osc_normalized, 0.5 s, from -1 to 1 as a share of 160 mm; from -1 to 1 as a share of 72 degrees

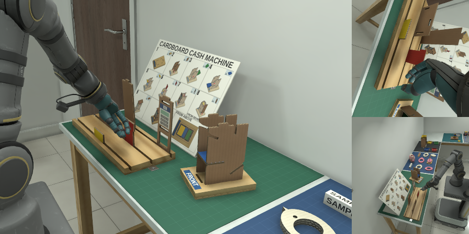R 393 229 74, 23 -61 -76, 71 64 -30, 17, tips 13 25 105, 18 54 105, 3 54 105. Base. Camera 34 -547 473, 52 76 -38, 83 -56 3

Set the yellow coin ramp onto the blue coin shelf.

[-0.046, 0.432, -0.028, 0.292, -0.016, -0.306, 0.58, 0.000, 0.000, 0.000, 0.000, 0.000, 0.000, 0.000, 0.000, 0.000, 0.000, 0.000, 0.000]
